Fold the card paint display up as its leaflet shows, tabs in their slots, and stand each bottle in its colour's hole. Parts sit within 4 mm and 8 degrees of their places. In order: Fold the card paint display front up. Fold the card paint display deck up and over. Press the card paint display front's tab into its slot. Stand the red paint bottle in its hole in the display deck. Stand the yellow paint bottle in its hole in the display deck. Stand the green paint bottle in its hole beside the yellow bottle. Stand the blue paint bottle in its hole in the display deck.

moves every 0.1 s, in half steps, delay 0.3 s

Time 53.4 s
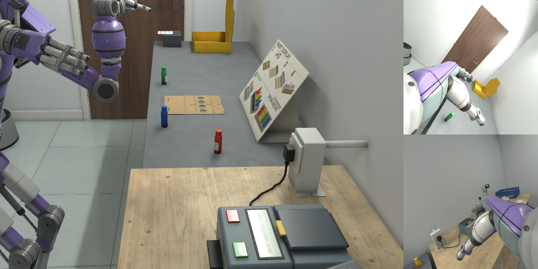C528 R433576469582552523544468416096t515488623i521606624m504606625r487607622e330575428 L444582662579526556557503418096t515512623i521394624m504394625r487393622e416646603

hold
Rm500498500
Ri498500500m500481499r500489501
Ri496500500m500456485r500458494
Ri495500500m502445462r502437467
Rm502459456r503449447
Ri498500500m502482469r502477457
Rr501496479
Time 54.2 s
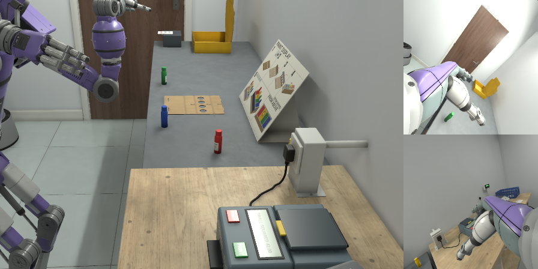C528 R433576469582552523544468416086t515488623i518605624m504573618r487578620e330575428 L444582662579526556557503418096t515512623i521394624m504394625r487393622e416646603

Rm500499493r500499493
Rr500500495
Lt507496501i500497499m500499500
Lt537474501i501491496m500491499r500496499
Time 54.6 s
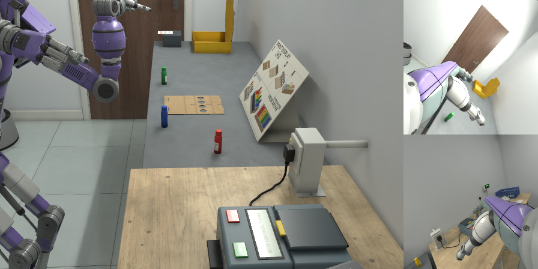C528 R433576469582552523544468416072t515488623i516605624m506544579r490540571e330575428 L444582662579526556557503418096t515512623i521394624m504394625r487393622e416646603

Lt558443487i503475486m500478495r499487495
Lt550418467i505470479m500461483r497472485
Lt510412453i505470475m500464479r496469480
Lt486438463i503484485r496479484
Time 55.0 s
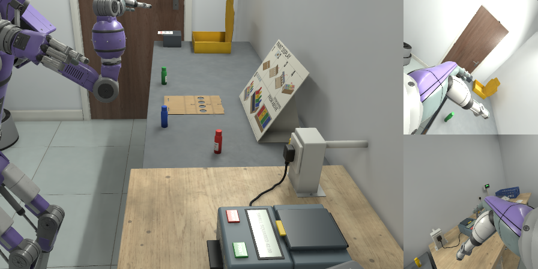C528 R433576469582552523544468416072t515488623i516605624m506544575r490540566e330575428 L444582662579526556557503418095t538499625i522389622m504388625r487391621e416646603

Lt480468480m501491491r498489489
Lt487487491i500497496
Lt493495497
R497508484499496502500t500506501i500495501 L509502486504504501500t496497499
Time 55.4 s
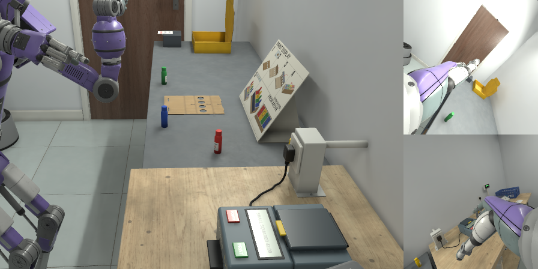C528 R433576469582552523544468416072t515488623i516605624m506544575r490540566e330575428 L444582662579526556557503418039t570409582i526360601m504350605r483360602e416646603

R495522465497488508500t500511501i500489501 L524502466507512505500i500499499e490514505
R495534454497482509500t500512501i500489501 L536502451510518508500i500499499e486516516
R495544447494480511500t500511499i499488496e547694493 L541506442512520508500e485518507
R491560440494478511500t500511493i500487487e535684521 L545510431515524512500i500499498
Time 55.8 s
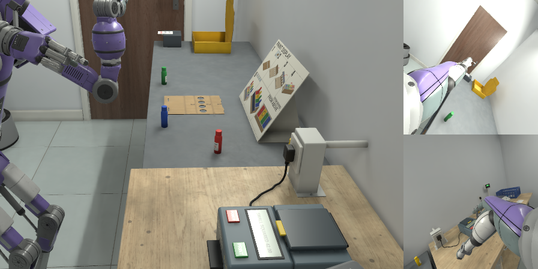C528 R433577467581553525546469417067t515491624i516602625m506543575r490540566e329579427 L445583660580526555555505417028t556396574i526359600m505347602r483355597e416647603

R491576433494478511500t500513486i501486483e510658537 L546510423517528512500
R497586435493478508500t500511484i501489487 L543510418518530510500e485518506
R508588446493478508500t501509488i500497494 L538514414517530512500i500499499e485516514
R520590454494480506500i500497499 L536516415517530512500i500499499e486514497
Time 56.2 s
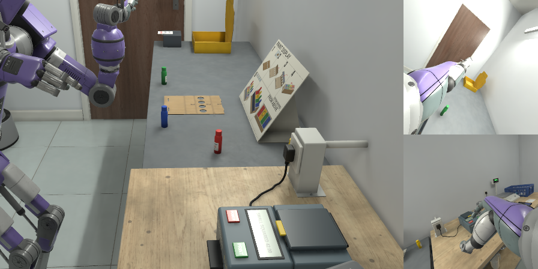C528 R431589455571560536561470427041t515507621i515583617m506543575r490540566e337618426 L455584645586527544540518410028t556396574i526359600m505347602r483355597e412650603

R536588464494480504500 L531518416517530512500e486516487
R553582476494482504500t500502500i500498500m500500499 L524518419517530512500i501498498e487514487
R557560488493488508500t500504500i501496499m500500498r500501498 L518514428517530512500i501497496e490510503
R550532502488492515500t500501500i500500499m501500500r500501500 L513514437517530512500e491506514
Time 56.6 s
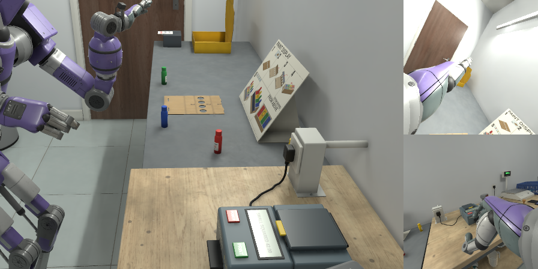C528 R433608444562565544574471440026t516518606i516576608m506543575r490540566e335639434 L463587626591530528517533407028t556396574i526359600m505347602r483355597e409654603

R539508509484494522500t500499500i500501500m500500501 L511514444515528512500i500499499e492506512
R528500510482496528500t500498500m500500501r500500501 L509514442517530512500i500500499e492506506
R523498508482498528500 L508514441518530510500i500499499e493506502
R521498505481498530500 L504516438518530510500i500499498e496506501
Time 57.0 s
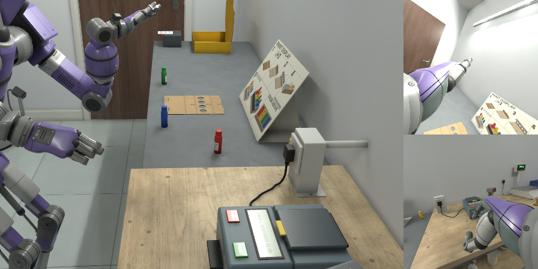C528 R444620442551573545582474449023t516521606i517573607m506543574r490541566e338638433 L467591609592536512493546411029t556396574i527358599m505347602r483355597e407656603

R521498505481498530500 L504518438517528512500e498504499
R523498506481496530500 L503516437517528512500i500500499e499498502
R525500508482496528500 L501516437515528512500i500501500e502494511
R526498511482496528500 L499520436517530512500i500497496e505494510
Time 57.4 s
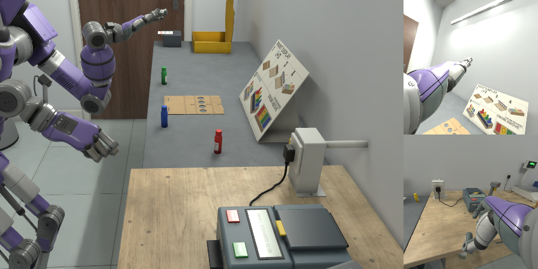C528 R449621443531588535588487454025t516519606i516575607m506543574r490541566e346621427 L468595595590544497470556423029t556396574i527358599m505347602r483355597e405658604

R528500512481496530500 L497520435517530512500e504498499
R530500512479496529500 L496518433517530512500e505496493
R530500512479496529500 L495518435517528512500e505496491
R530502512481496530500e565462531 L493522434517528512500i500501500e506496489
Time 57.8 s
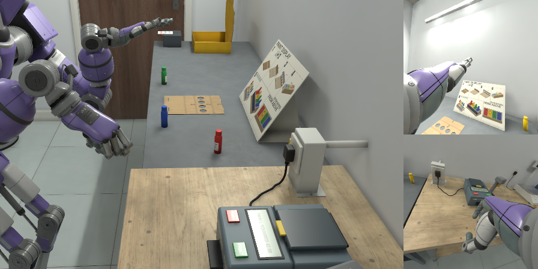C528 R454621445509597523591501458025t516519606i516575607m506543574r490541566e364618430 L468599580583553485449561439028t556396574i526360602m505347602r483355597e406657605

R524500510485496525500e549460523 L492522432517530512500i501497496
R511498504e521480512 L489520435515530512500
L487520434515530512500e517482506
L486520436517528512500i500497496e521478512
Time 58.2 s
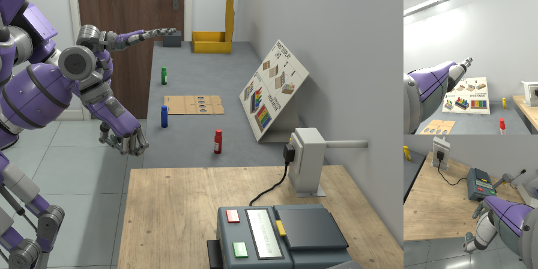C528 R459621447487599509590516460025t516519606i516575607m506543574r490541566e381611437 L467604565573563475433563461027t556396574i526361602m505347602r483355597e407656603

L485522438517528512500i500501500e516482495
L484522437517530512500i500497496e513486487
L481522438517530512500e520478498
L480522440517530512500e522474499
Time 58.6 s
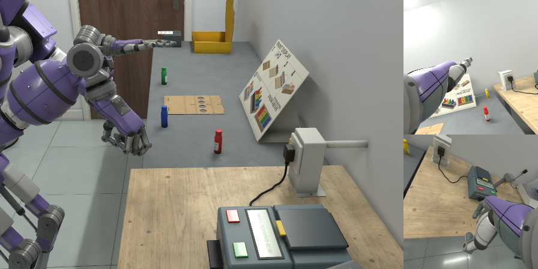C528 R460621447484598507590517460025t516519606i516575607m506543574r490541566e384609438 L463609551561573470421560485028t556396574i527359601m505347602r483355597e410653603

L480522442517528512500e517480489
L478520442517528512500i500501500e518476489
L474522440517530512500i500497496e521472495
L472524442515528512500e522470497
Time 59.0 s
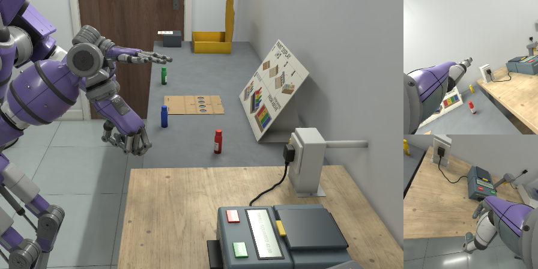C528 R460621447484598507590517460025t516519606i516575607m506543574r490541566e384609438 L459614537547582468416552511028t556396574i526359600m505347602r483355597e414648601

L467526438515526512500e524462498
L463528434513526511500e524458491
L460530433513524511500i500501500e523458489
L453532433513524511500i501498497e526450486
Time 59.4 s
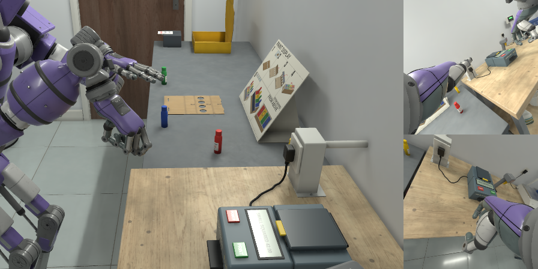C528 R460621447484598507590517460025t516519606i516575607m506543574r490541566e384609438 L452620524533590471416542535028t556396574i526359601m505347602r483355597e419642599

L451532434513524511500i501497496e525444483
L448534437513524511500e515462469
L447530439513524511500
L442532440513524511500
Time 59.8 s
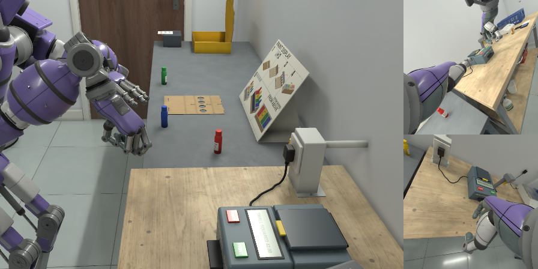C528 R460621447484598507590517460025t516519606i516575607m506543574r490541566e383609438 L442627509521595477422530554027t556396574i526361602m505347602r483355597e424632597

L441532444514524509500i500497496
L440532447512524508500
L451524458510518508500
L474512478
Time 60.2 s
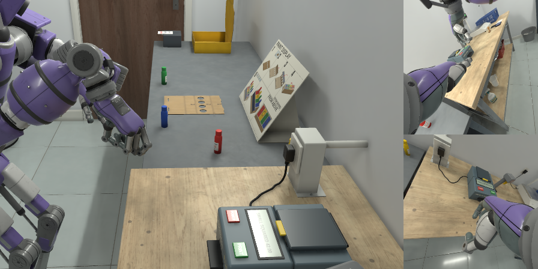C528 R460621447484598507590517460025t516519606i516575607m506543574r490541566e384609438 L429635496509598485431517571028t556396574i527360601m505347602r483355597e426627587

L495502496499502502500
hold
hold
hold
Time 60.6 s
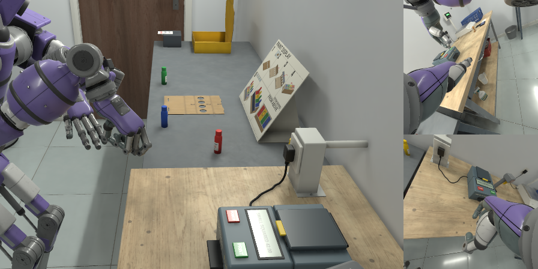C528 R460621447484598507590517460025t516519606i516575607m506543574r490541566e384609438 L421639489504600491439510578028t556396574i526360601m505347602r483355597e424628578

B501502502
B501506504
B502509507
B503512509
B503514511
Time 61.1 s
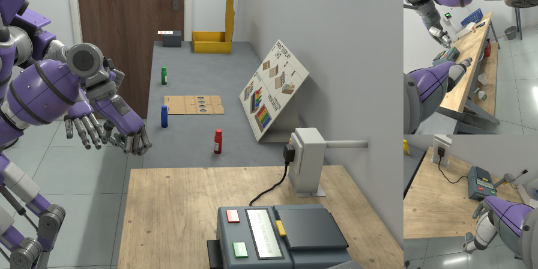C528 R460621447484598508590517460025t516519606i516575607m506543574r490541566e384609439 L421639490504599490439510578028t556396574i526360601m505347602r483355597e424628579

L500500500 B504517513
B505520515
B505522516
B505525518
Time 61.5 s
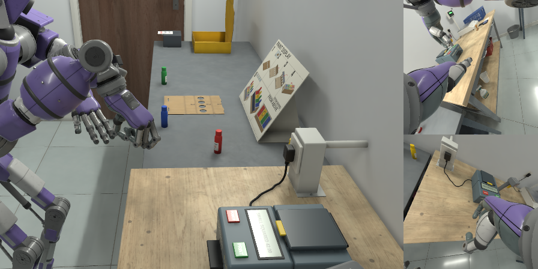C528 R465621456484598507591517462025t516519606i516575607m506543574r490541566e389609445 L425639497504599490437510577028t556396574i526360601m505347602r483355597e425628586

B506527521
B507530523
B507531523
B507533525
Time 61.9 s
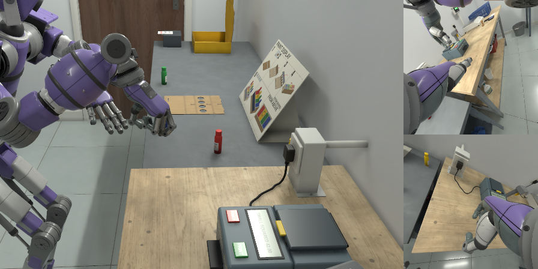C528 R473621472484598506593517467025t516519606i516575607m506543574r490541566e397609457 L431639511504599491433510573028t556396574i526360601m505347602r483355597e427628600

B507534526
B508536527
B508537527
B508538528
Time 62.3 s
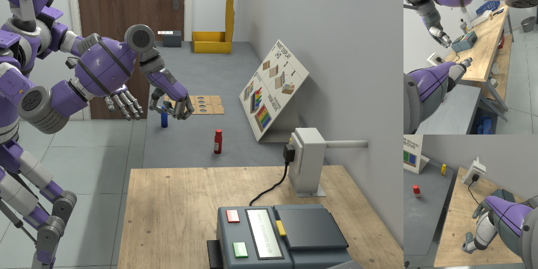C528 R483621496483598505595517474025t516519606i516575607m506543574r490541566e409609476 L439639532505599491428510568028t556396574i526360601m505347602r483355597e428628620

B509539530
B509539530
B508539530
B508538528
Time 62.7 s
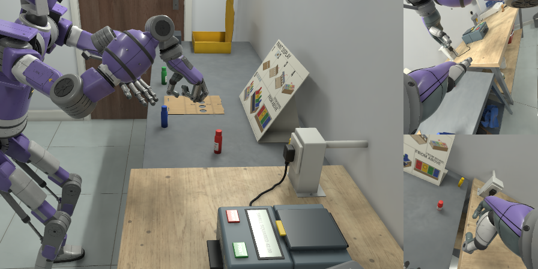C528 R493621525483598504597517482025t516519606i516575607m506543574r490541566e421609499 L446639557506599491422510562028t556396574i526360601m505347602r483355597e427628644

B508539529
B508538529
B508538529
B508537527
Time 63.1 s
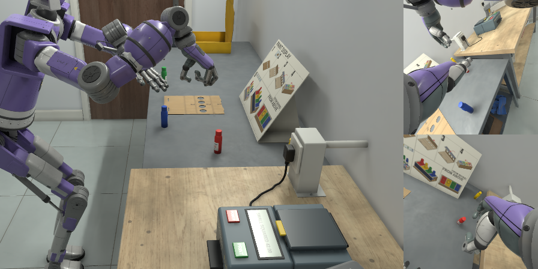C528 R501621557483598502598517491025t516519606i516575607m506543574r490541566e432609524 L451639584506599492417510554028t556396574i526360601m505347602r483355597e425628669

B508535526
B508533525
B507532525
B506530523
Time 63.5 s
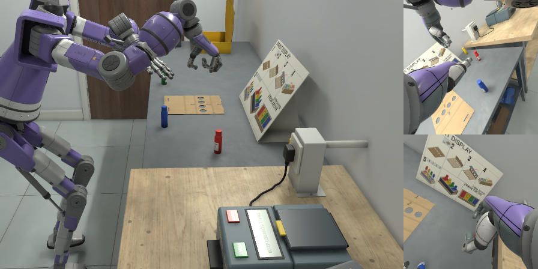C528 R506621588483598500598517500025t516519606i516575607m506543574r490541566e439609550 L453639611507599492412510547028t556396574i526360601m505347602r483355597e420628694

B506528521
B506525519
B506523518
B505521516
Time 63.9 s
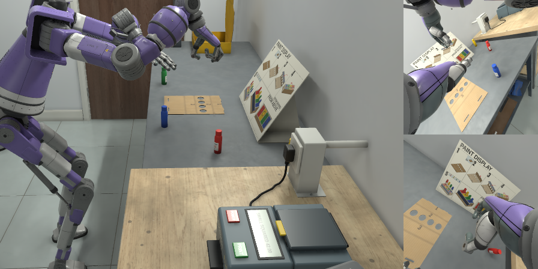C528 R508621616483598499598517507025t516519606i516575607m506543574r490541566e445609572 L453639635508599493409510540028t556396574i526360601m505347602r483355597e414628714

B504519514
B503516512
B503513509
B503510507
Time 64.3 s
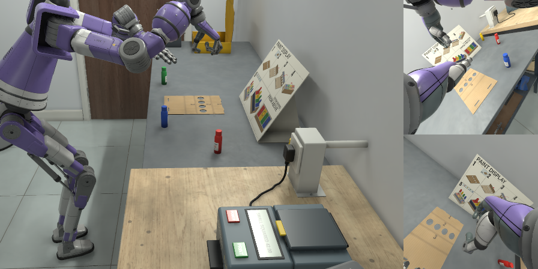C528 R508621636483598498598517513025t516519606i516575607m506543574r490541566e447609588 L453639652508599493407510535028t556396574i526360601m505347602r483355597e409628728

B502507505
B501504503
hold
hold
